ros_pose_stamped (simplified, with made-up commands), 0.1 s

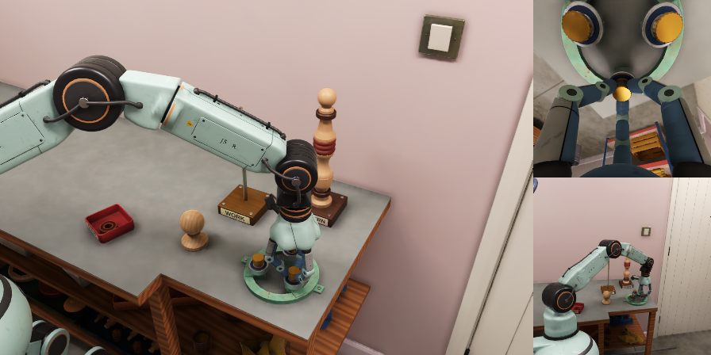R 282 -569 781, 0 0 -100, 45 -89 0, 17, tips 0 -16 146, 14 7 146, -14 9 145. Base. Camera -357 -837 1496, 73 37 -57, 44 -90 -2
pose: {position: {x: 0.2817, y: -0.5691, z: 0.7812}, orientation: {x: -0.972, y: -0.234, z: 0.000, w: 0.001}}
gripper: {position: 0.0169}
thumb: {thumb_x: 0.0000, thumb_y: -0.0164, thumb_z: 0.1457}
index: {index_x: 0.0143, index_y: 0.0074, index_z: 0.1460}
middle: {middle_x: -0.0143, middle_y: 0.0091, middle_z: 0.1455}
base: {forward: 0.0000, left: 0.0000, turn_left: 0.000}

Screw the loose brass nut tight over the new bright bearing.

pose: {position: {x: 0.2816, y: -0.5696, z: 0.7812}, orientation: {x: -1.000, y: 0.005, z: 0.000, w: 0.001}}
gripper: {position: 0.0020}
thumb: {thumb_x: 0.0000, thumb_y: 0.0024, thumb_z: 0.1357}
index: {index_x: -0.0115, index_y: -0.0050, index_z: 0.1286}
middle: {middle_x: 0.0077, middle_y: -0.0069, middle_z: 0.1295}
base: {forward: -0.0002, left: -0.0002, turn_left: 0.000}
